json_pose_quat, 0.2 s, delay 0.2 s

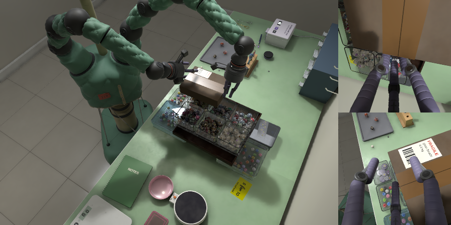R 320 416 237, -39 72 -58, 65 66 38, 59. L 491 546 217, 14 -21 -97, -96 21 -18, 18. Camera 1180 178 1144, -58 8 -81, 22 97 -6
{"right": {"position": [0.320, 0.416, 0.237], "rotation": [0.328, -0.256, -0.850, -0.322], "gripper": 0.059}, "left": {"position": [0.491, 0.546, 0.217], "rotation": [0.011, 0.615, -0.778, 0.125], "gripper": 0.018}}

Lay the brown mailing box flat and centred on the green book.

{"right": {"position": [0.390, 0.317, 0.241], "rotation": [0.320, -0.244, -0.853, -0.332]}, "left": {"position": [0.548, 0.442, 0.215], "rotation": [0.026, 0.619, -0.775, 0.127], "gripper": 0.019}}
